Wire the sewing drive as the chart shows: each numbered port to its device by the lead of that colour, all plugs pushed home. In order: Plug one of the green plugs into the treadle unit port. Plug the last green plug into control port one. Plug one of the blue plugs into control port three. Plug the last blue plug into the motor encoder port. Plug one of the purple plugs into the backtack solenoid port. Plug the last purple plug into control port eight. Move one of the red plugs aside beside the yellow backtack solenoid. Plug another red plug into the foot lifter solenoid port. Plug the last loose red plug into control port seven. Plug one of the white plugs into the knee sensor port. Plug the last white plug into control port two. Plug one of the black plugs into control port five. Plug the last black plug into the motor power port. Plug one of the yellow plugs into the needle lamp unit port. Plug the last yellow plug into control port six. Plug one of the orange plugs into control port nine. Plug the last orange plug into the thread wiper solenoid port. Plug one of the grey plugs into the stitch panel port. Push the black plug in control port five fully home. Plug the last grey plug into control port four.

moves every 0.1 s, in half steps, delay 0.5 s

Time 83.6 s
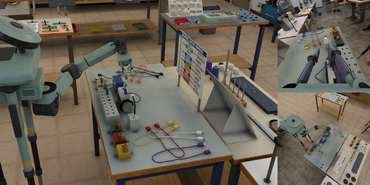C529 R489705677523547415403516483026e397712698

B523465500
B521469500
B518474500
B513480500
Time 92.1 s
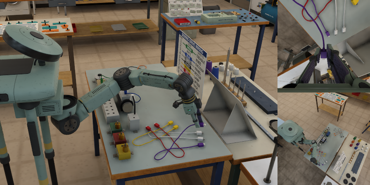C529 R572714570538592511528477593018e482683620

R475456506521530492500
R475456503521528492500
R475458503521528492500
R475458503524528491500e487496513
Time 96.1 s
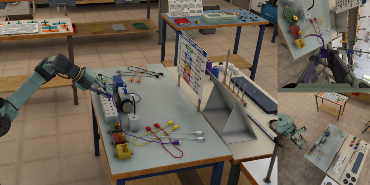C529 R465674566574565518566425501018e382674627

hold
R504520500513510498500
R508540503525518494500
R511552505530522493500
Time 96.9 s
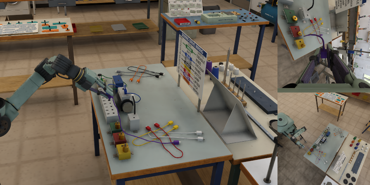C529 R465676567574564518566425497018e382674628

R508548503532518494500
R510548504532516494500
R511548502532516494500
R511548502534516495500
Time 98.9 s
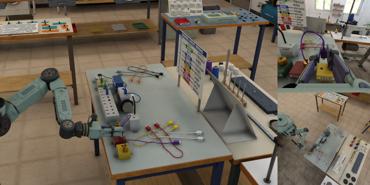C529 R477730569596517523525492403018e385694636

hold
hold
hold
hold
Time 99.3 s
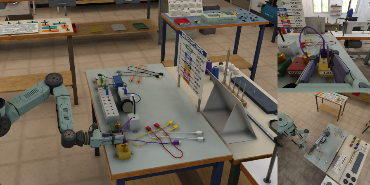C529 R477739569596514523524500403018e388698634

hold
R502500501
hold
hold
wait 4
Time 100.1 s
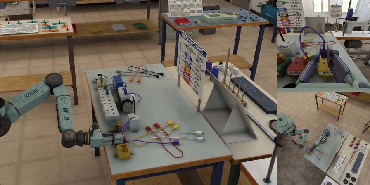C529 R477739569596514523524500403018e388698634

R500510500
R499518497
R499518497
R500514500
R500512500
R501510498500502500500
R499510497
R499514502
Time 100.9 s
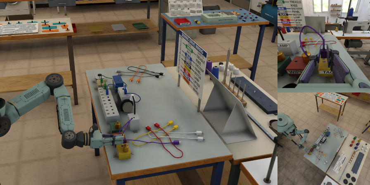C529 R477741569596514523524500403018e389700634

R500520500501500503500
R500524500499500506500
R502528501497500508500
R502530501498500511500
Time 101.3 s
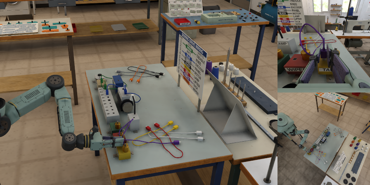C529 R477743569596514523523500403018e389701634

R500524500
hold
hold
R500512500500500504500
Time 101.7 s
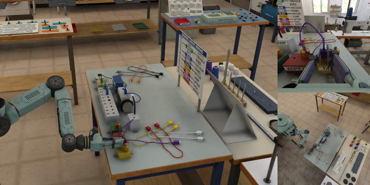C529 R477745569597513523523500403018e390703634

R500502500501500503500
R500498500501500503500
R500496500
R500496500500500500500
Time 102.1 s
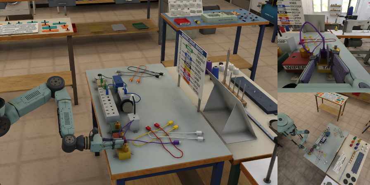C529 R477746569596514523523499403018e390703634

hold
hold
R500498500501500498510
R500500500501500498508
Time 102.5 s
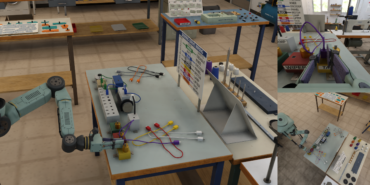C529 R477746569596514523523500403018e390703634

hold
hold
hold
hold
hold
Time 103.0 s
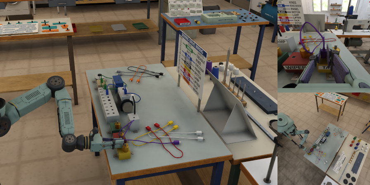C529 R477745569596514523523500403019e390703634

hold
R474476493497500501500
R451448488492498502500
R459426491482496503500
R485420498473496502500e472474515
R497420501468496502500
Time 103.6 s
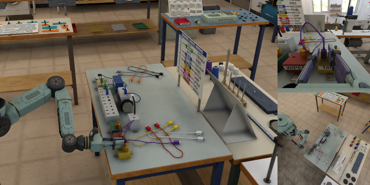C529 R477746569596514523523500403026e390703634

R500426500470496503500
R500454500483496501500
R500486500496498500500
hold
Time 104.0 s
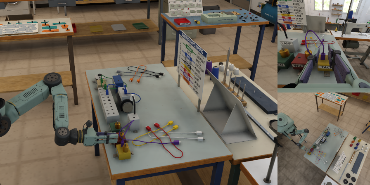C529 R470734567596518523524491404026e386699636

hold
B501501500
B506505500
B514512500
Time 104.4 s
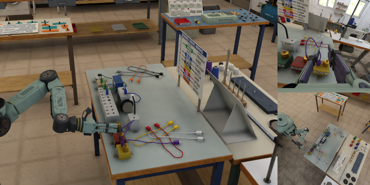C529 R470721567595523522527475407026e382696639

B523521500
B530529499
B536535499
B538536499
B537535500
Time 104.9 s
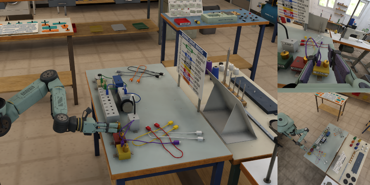C529 R470721568595523522527475407026e383696639

B534532499
B527526499
B519519500
B510509500
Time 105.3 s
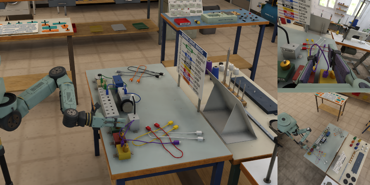C529 R481721581595523522527475407026e393696652

hold
R499498497500500500500
hold
hold
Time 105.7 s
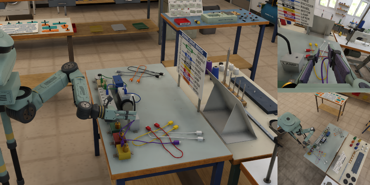C529 R494722597595523522527475407026e406696668

hold
hold
R514508497485498505500
R530514493470494510500
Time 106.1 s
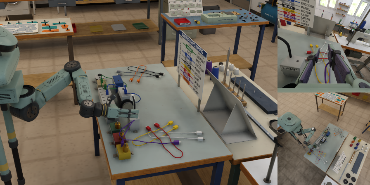C529 R496721599595523521527475407026e408696671

R537518490467492512500
R536516492467492512500
R535516493467490512500
R533516492468488513500
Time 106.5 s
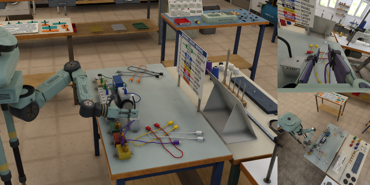C529 R496721599595524521527474407026e408696671

R536518492467488512500
R536518492467488512500
R534516491469486512500
R534516491471484513500
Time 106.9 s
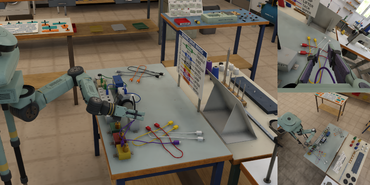C529 R504725597591538519536455418026e412704669

R533516492471484513500
R535516493471484513500
R536516492471482513500
R536516492472482515500e526512469
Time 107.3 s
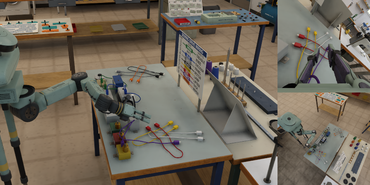C529 R511729596584551517549441436026e418711665

R533516492473482514500e525508471
R535516493473478514500e526506466
R534518491474478515500
R534514491474478515500
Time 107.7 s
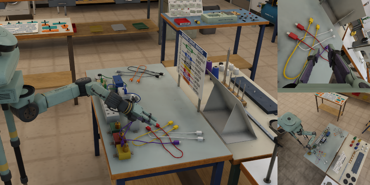C529 R519732594576563515562435456026e424716659

R534516491477478514500
R534516491477476514500
R534516491477476514500
R535514493479476515500
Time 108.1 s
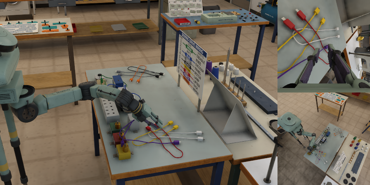C529 R527736592567574512574436480026e429718652

R535516493481474516500
R534514491481474516500
R534516491482474514500
R532514494482468514500
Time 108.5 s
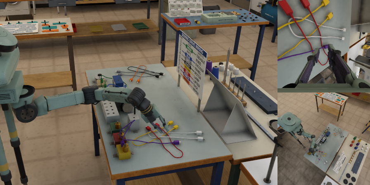C529 R534740590555583508583444505026e435719642

R519508495472442506500
R507500497465414499500
R502500501461400495500e501508498
R500500500461398495500
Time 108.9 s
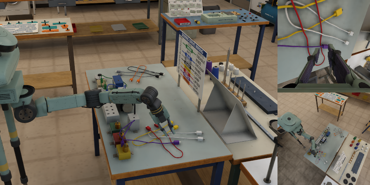C529 R542743588543590504586458529026e440717629

R500500500460400496500
R501500498460404496500
R500500500476440497500
hold
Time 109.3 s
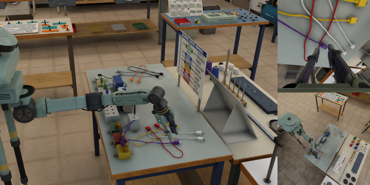C529 R545745587536593503561474575026e443715619

hold
hold
hold
hold
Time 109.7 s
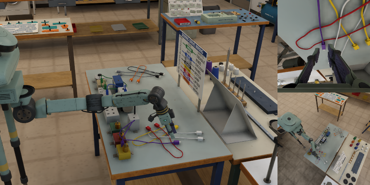C529 R545745587537593502496499600026e443718618

hold
R498502499
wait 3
R510522499499498502500
R519546500
R514550500
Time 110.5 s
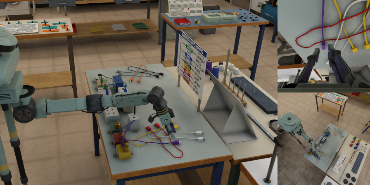C529 R545745587538593503493500600026e443719618

R506536499e501512503
R500522500
R499514502
R498510499
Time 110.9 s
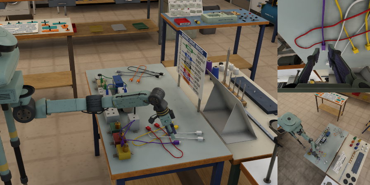C529 R546748587537593502492500600026e444719617

hold
R500500500
R500500500500498500482
hold
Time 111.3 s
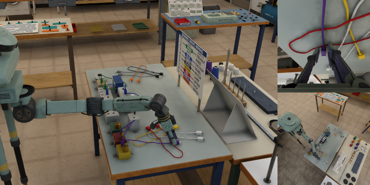C529 R547755587537593503492500600026e444722616

hold
hold
hold
hold
hold
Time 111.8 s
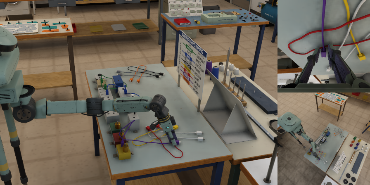C529 R547756587537593503492500600026e443723617

hold
R500496500
R500480500
R500462500
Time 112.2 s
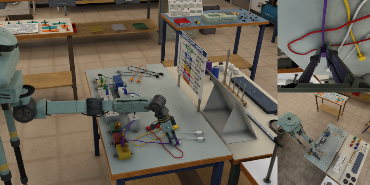C529 R547756587537593503491500600014e443723617

R500448500
R501444498
R500442500
R500446500
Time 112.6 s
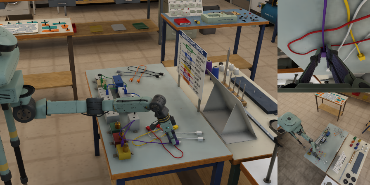C529 R547756587537593503491500600014e443723617

R500466500
hold
hold
hold
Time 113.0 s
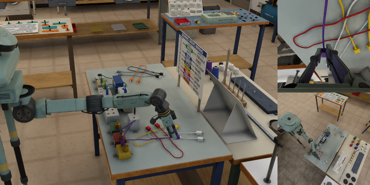C529 R547746587537593503492500600014e444717615

hold
hold
hold
R486490522488492500500
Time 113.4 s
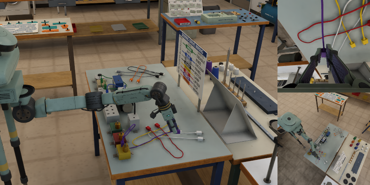C529 R547738586537593503492500600014e444712612

R472478546477482500500
R465474561469478500500e481522587
R465476556470478503500
R465476553470478503500
R463474555469478504500
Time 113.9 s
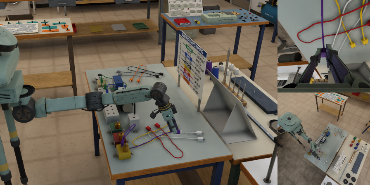C529 R547738587537593502491501600014e444712613

R464474558471478505500
R465476556471478505500
R466476554470478507500
R465476556471478508500
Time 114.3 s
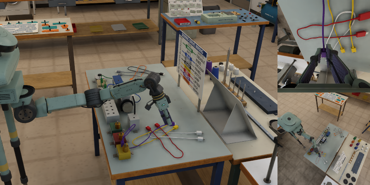C529 R540733599537592489475521595014e441716629

R465474556470480510500
R465476553472480511500
R465476553472480511500e477500537
R465474553472482511500e470498540
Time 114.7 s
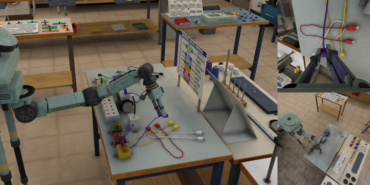C529 R532727611537589475459540582014e436721640

R463474555471482513500e471494539
R463476552473482514500e470488540
R463476552473482514500e464482546
R460474553472482515500e463480545
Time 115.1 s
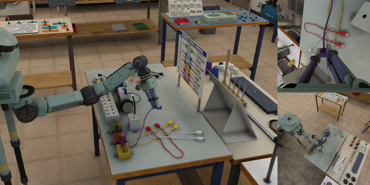C529 R525722623536585462444552564014e432724648

R458474552471484517500e465484537
R457476546472484518500e463484536
R455480543472484518500
R452484543472486518500e460496534
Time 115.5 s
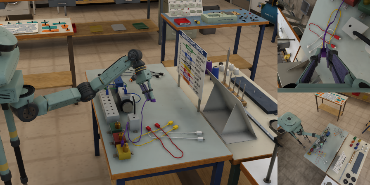C529 R517716634535579450431558544014e425723657

R448494538474486519500e453504537
R444500533473486521500e453510537
R440508524473488521500e454526533
R437510518473490521500e448532531
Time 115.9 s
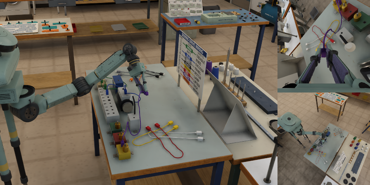C529 R508711645532572438419555522014e417720666

R435512509474490524500e443530531
R435514502474490524500e446538526
R436518498474492524500e450552516
R432524496473492525500e452558513
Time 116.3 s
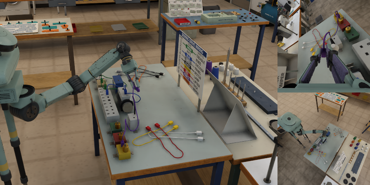C529 R496710653530563428411545502014e408721674

R433536494474494526500
R436550493477496526500
R443570493479496522500
R454580495482498517500
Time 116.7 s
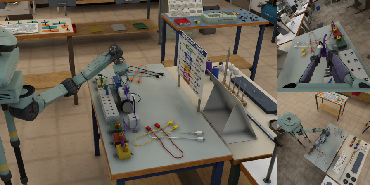C529 R482713655527553419405528487014e396728681

R474566496490500513500
R491540499496500507500
R498518499
hold
